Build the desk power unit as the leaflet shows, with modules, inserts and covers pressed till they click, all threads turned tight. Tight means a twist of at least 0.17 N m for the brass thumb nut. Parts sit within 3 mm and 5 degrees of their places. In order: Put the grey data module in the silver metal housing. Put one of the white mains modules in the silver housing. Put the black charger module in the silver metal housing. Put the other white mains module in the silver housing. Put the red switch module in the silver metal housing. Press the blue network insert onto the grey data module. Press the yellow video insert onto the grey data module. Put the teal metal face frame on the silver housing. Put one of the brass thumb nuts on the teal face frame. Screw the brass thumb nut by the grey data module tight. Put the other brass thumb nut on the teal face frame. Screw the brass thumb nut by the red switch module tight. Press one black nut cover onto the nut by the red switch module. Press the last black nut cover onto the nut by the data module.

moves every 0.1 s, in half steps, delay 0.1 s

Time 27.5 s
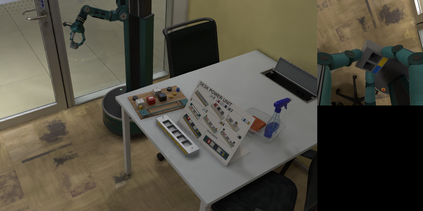C539 R355782780472595484531524592042t500476650i527516652m472516652e437746827

Ri468489484m532488484 B547499493
Ri468489484m533488484 B552499493
Ri468489484m533488484 B555499493
Ri468489484m533489484 B560499493
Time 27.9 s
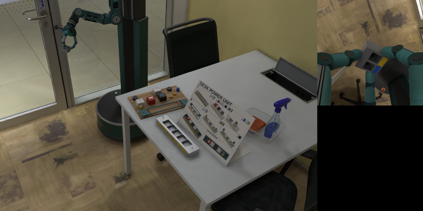C539 R342782766472595484532524591042t500476650i527516652m472516652e425746812

Ri468489484m532489484 B564498493
Rt500511495i468489484m533489484 B567498493
Ri468489484m533489483 B569499496
Ri468489484m533489483 B571499497
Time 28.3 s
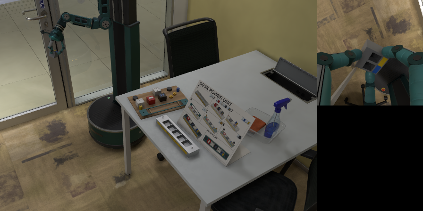C539 R324782748472595485534524591042t500476650i527516652m472516652e408746791

Ri468489484m532489484 B574499495
Ri468489484m532489484 B575499495
Ri468489484m532489484 B575499496
Ri468489484m533489483 B576499496
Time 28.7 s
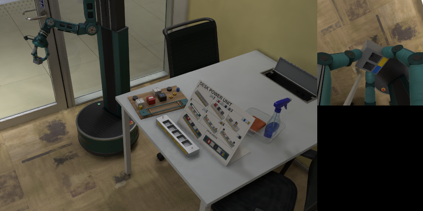C539 R304782725472595486535524590042t500476650i527516652m472516652e388746768

Ri468489484m533489483 B576499496
Ri468489484m532489484 B575499496
Ri468489484m532489484 B573499496
Ri468489484m532489484 B571499496
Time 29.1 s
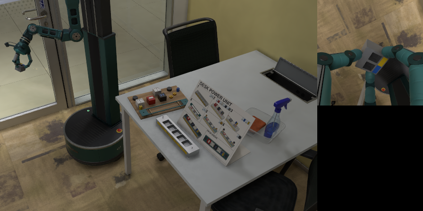C539 R282782702472595486537524590042t500476650i527516652m472516652e367746743

Ri468489485m533489484 B569499497
Ri468489484m533489484 B567499497
Ri468489484m533489484 B563500497
Rt500511496i468489484m533489484 B560500497
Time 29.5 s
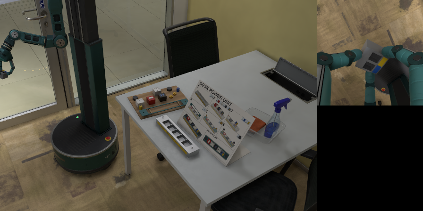C539 R262782681471595487538524589042t500476650i527516652m472516652e347746721

Ri468489485m532490484 B556500496
Ri468489485m533490484 B552499496
Ri468490484m533490484 B546500497
Ri468489484m533490484 B541500498
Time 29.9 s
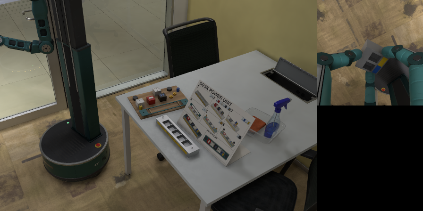C539 R245782664471595487539524589042t500476650i527516652m472516652e331746703

Ri468490484m533490484 B536500498
Ri468490484m533490484 B530500497
Ri468490484m533490484 B524500498
Ri468490484m533490484 B519500499
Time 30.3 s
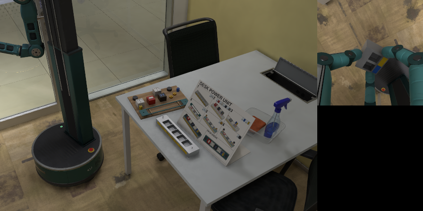C539 R234782653471595487540524588042t500476650i527516652m472516652e320746692

Ri468490484m533490484 B513500499
Ri468490484m533490484 B507500499
Ri468490484m533490484
Ri468490484m533490484
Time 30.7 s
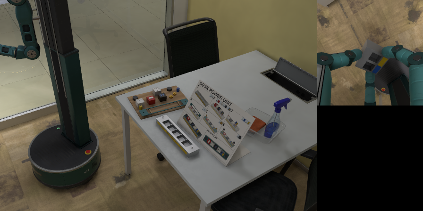C539 R230782649471595487540524588042t500476650i527516652m472516652e316746687

Ri467490484m533490484
Ri467490484m533490484
Ri468490484m533490484
Ri468490484m533490484
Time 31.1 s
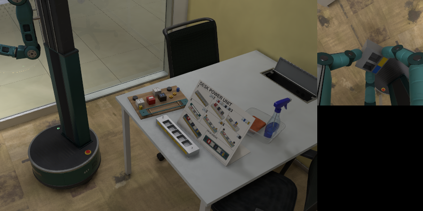C539 R230782649471595487540524588042t500476650i527516652m472516652e316746687

Rt500510495i468490484m533490484
Ri467490485m533490484
Ri467490485m533490484
Rt500510496i468490485m533490484
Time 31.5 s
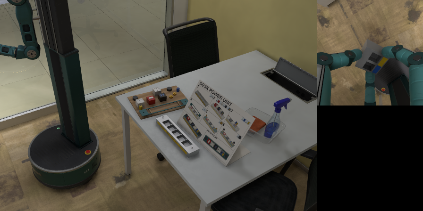C539 R230782649471595487540524588042t500476650i527516652m472516652e316746687

Ri468490484m533490484
Ri467490484m533490484 B501500502
Ri467490484m533490484 B504500506
Ri468491485m533491484 B506500511
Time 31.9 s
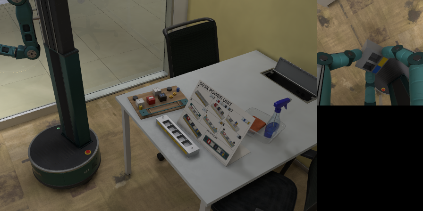C539 R230782649471595487540524588042t500475650i527516652m472516652e316746687

Ri468491485m533491484 B509500516
Ri467490484m533491484 B511500520
Ri467490484m533490484 B514500524
Ri467490484m533491484 B516500528
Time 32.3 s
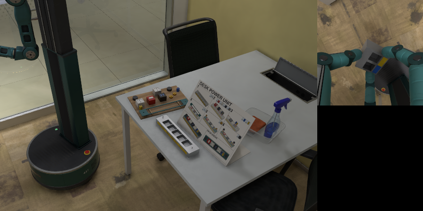C539 R230782642472595486536524590042t500475650i527516652m472516652e314746684

R501500498i468491485m533491484 B518501533
Ri468491485m533491484 B520501537
Ri467491484m533491484 B523501539
Ri467490484m533491484 B525501542
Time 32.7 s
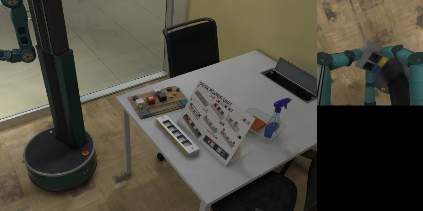C539 R231782628473595483528524593042t500475650i527516652m472516652e311746677

Ri467491484m533491484 B527501547
Ri467491485m533491484 B530501551
Ri467491485m533491484 B532502554
Ri467491485m533491484 B533502558
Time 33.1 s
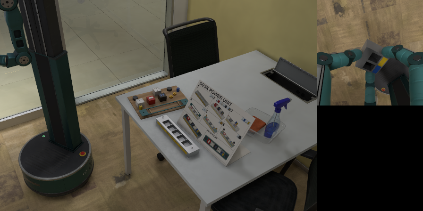C539 R234782607476595480515524596042t500475650i527516652m472516652e308746667

Ri467491485m533491484 B535502560
R502500499i467491485m533491484 B537502563
Ri467491485m533491484 B539503567
Ri467491485m533491484 B540503570
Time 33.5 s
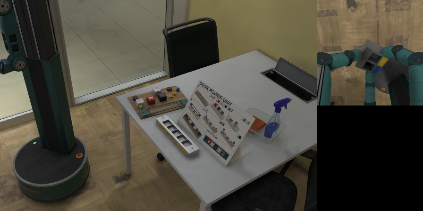C539 R244782580480595476498524597042t500475650i527516652m472516652e305746652

Rt500509497i467491485m533491484 B542503570
Ri467491485m533491484 B544503573
Ri467491485m533491484 B545503576
Ri467491485m533491484 B545504578
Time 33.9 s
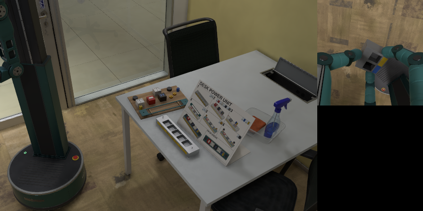C539 R261782550485595472477524594042t500475650i527516652m472516652e305746634

Ri467491485m533491484 B547504580
Ri467491485m533491484 B548504580
Ri467491485m533491484 B549504582
Ri467491485m533491484 B549504585
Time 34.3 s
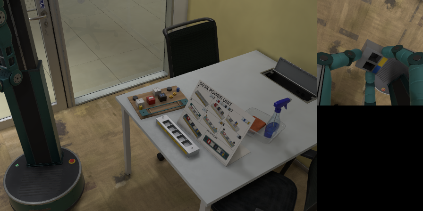C539 R287782523492595469456524586042t500475650i527516652m472516652e310746614

Ri467491485m533491484 B550505586
Ri467491485m533491484 B551505586
Ri467491485m533491484 B552505586
R504500500i467491485m533492484 B552505586
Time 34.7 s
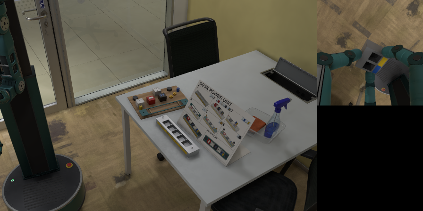C539 R321782501500595468435524572042t500475650i527516652m472516652e321746595

Ri467491485m533492484 B552505588
Ri467491485m533492484 B551505588
Rt500509496i467492485m533492484 B551505588
Ri467492485m533492484 B552505587
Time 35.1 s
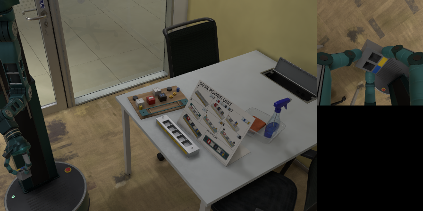C539 R362782488509595470418524553042t500475650i527516652m472516652e336746579

Ri467492485m533492484 B552505586
Ri467491484m533492484 B551505587
Ri467492484m533492484 B550505586
Ri467492484m533492484 B549505583
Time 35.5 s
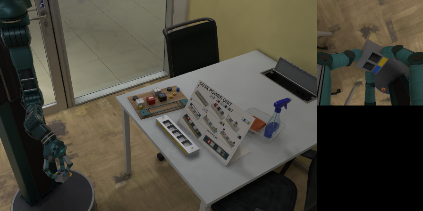C539 R404782486516595473407524529042t500475650i527516652m472516652e355746567

Ri467492485m533492484 B549505582
Ri467492485m533492484 B549505580
R500498500i467492485m533492484 B548504577
Ri467492485m533492484 B546504575
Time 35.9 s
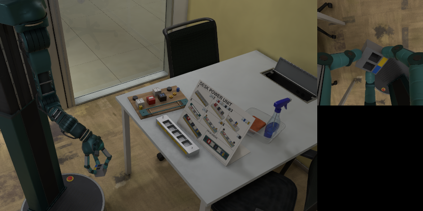C539 R444782496523595478403524504042t500475650i527516652m472516652e376746561

Ri467492485m534492484 B545504574
Ri467492485m533492484 B543504571
Ri467492485m533492484 B542503568
Ri467492485m533492484 B541503566
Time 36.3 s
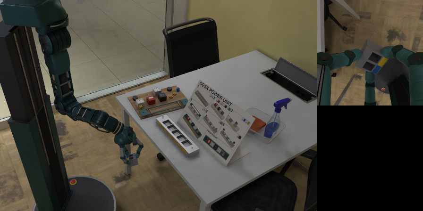C539 R477782512527595484405524482042t500475650i527516652m472516652e396746561

Ri467492485m534492484 B539503563
Ri467492485m534492484 B538503561
Ri467492485m533492484 B536502557
Ri467492485m533492484 B534502553
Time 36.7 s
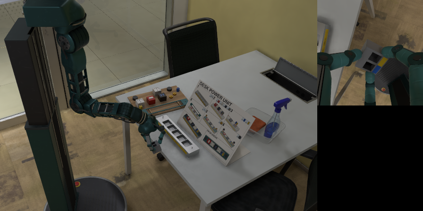C539 R503782534530595490411524462042t500475650i527516652m472516652e413746564

Ri467492485m533492484 B532502551
Ri467492485m534492484 B531502548
Ri467492485m534492484 B529501543
Ri467492485m534492484 B526501540
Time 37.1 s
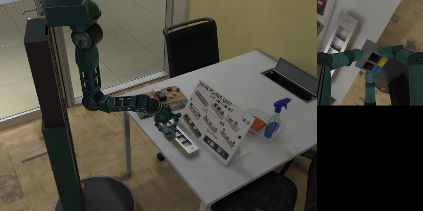C539 R520782555531595495418524448042t500475650i527516652m472516652e426746569

Ri467492485m533493484 B524501537
R498500498i467492485m533493484 B522501535
Ri467492485m534492484 B520501531
Rt500508497i467492485m534492484 B517501527
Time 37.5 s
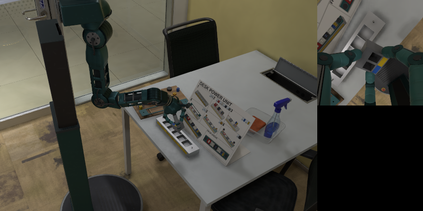C539 R530782572532595499426524438042t500475650i527516652m472516652e436746575

Ri467492485m534492484 B515500524
Ri467493485m534493485 B513500521
Ri467493485m533493485 B511500518
R498498498i467493485m534493485 B508500514
